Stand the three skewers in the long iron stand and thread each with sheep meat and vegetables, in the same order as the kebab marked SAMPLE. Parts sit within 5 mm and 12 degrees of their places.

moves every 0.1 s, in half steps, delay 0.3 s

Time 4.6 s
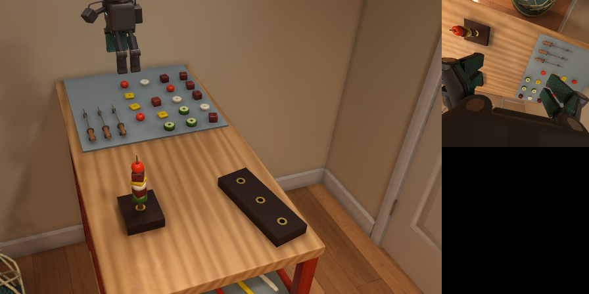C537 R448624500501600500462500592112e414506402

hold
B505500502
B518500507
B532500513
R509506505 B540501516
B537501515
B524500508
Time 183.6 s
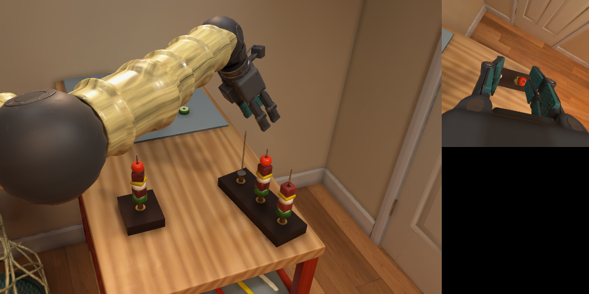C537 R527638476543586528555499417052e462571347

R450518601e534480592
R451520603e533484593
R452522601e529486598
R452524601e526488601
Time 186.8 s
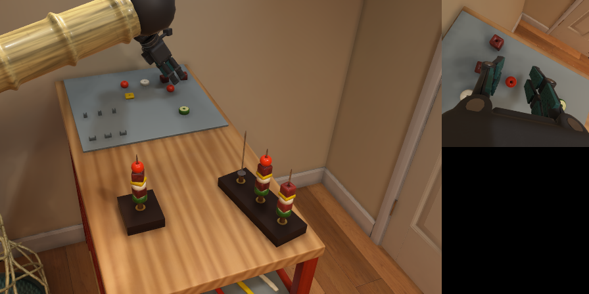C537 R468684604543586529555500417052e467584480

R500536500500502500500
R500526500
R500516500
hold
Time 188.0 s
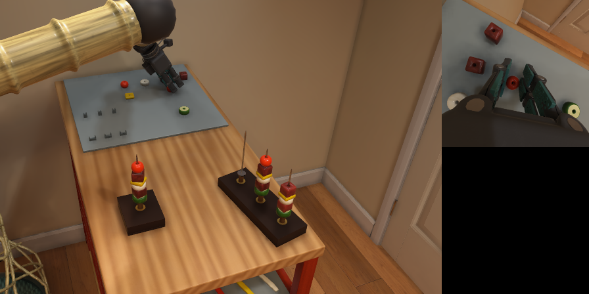C537 R468693603543586528555500416025e467590482

hold
R499500497
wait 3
R501480498
R506456491
R517436468
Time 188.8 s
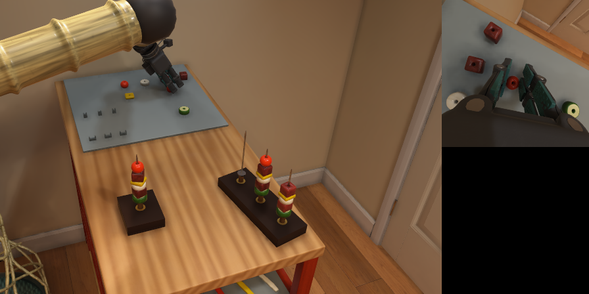C537 R468693603543586528555500416025e467590482

R528432442
R537436424
R542444418
R544450414
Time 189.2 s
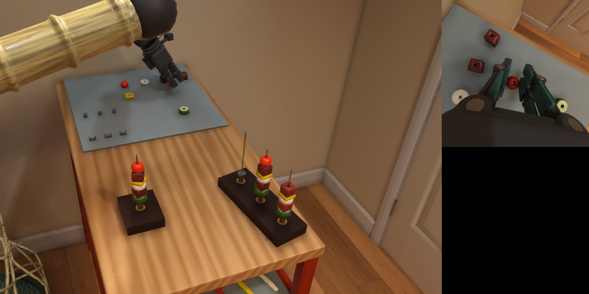C537 R471683599544586528555500416025e470581473

R544456412
R546458409
R547462407
R546464409
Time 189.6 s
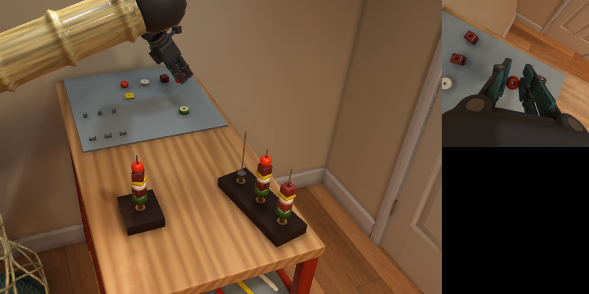C537 R479672581543585528555500416025e475572454

R546466409
R547466407e510488396
R547468407e506490395
R549470407
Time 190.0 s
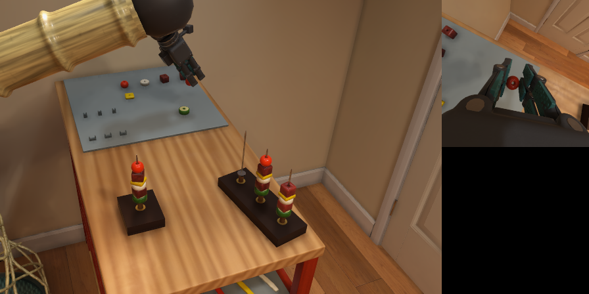C537 R489664561543585529555500416025e478566432

R547472407
R546472409
R547472407
R547474407
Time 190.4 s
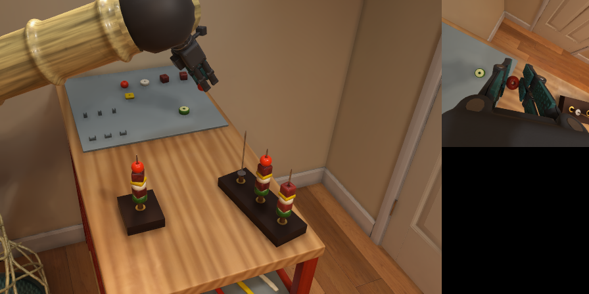C537 R501656539543586528555500416025e479564410

R547474407
R547476407
R547478407e481516404
R547480407
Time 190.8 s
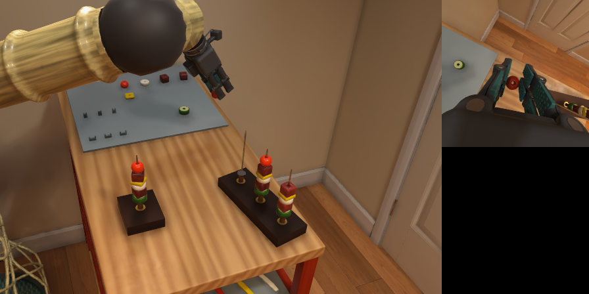C537 R510651521543586528555500416025e476563388

R549480406
R549480406
R547482407
R547486407
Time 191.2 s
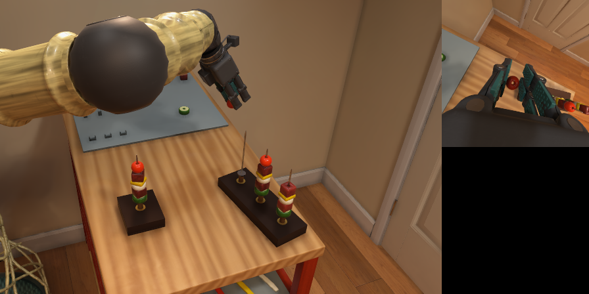C537 R522646498543586528555500416025e471566368

R547488405
R547488405
R547490405500500500500e468534431
R547496405e470538436
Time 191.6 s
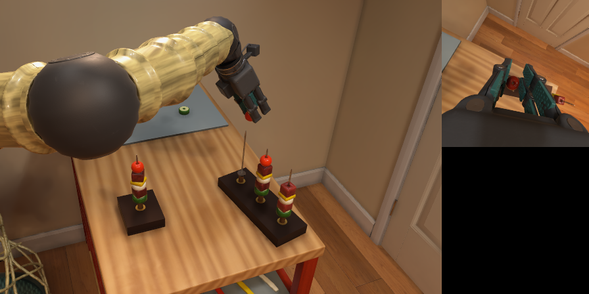C537 R531643480543586528555500416025e464571351

R547502407e471532445
R546508413e474530453
R539516425e479532461
R526518446
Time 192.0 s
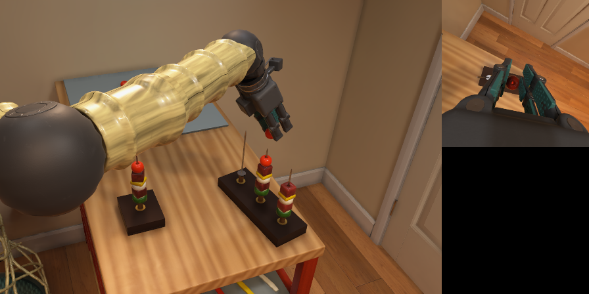C537 R541641459543586529555500416025e458578337

R515518469
R505510489
R500502500
hold
